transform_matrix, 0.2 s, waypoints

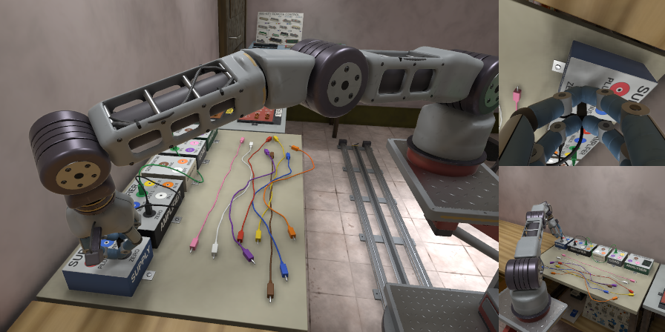R 937 365 101, 12 -37 -92, 94 34 -1, 0, tips 18 -4 145, 18 4 146, -18 7 147, -18 -8 147. Base. Camera 659 776 514, 9 -86 -49, -99 -11 2
matrix: -0.315 0.941 0.120 0.937 0.868 0.337 -0.366 0.365 -0.385 -0.011 -0.923 0.101; gripper: 0.000; thumb: 0.018 -0.004 0.145; index: 0.018 0.004 0.146; middle: -0.018 0.007 0.147; ring: -0.018 -0.008 0.147
base: 0.000 0.000 0.000

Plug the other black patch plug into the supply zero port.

matrix: -0.312 0.941 0.128 0.937 0.868 0.337 -0.364 0.365 -0.386 -0.003 -0.923 0.094; thumb: 0.018 0.027 0.122; index: 0.018 -0.040 0.107; middle: -0.018 -0.038 0.108; ring: -0.018 0.038 0.108
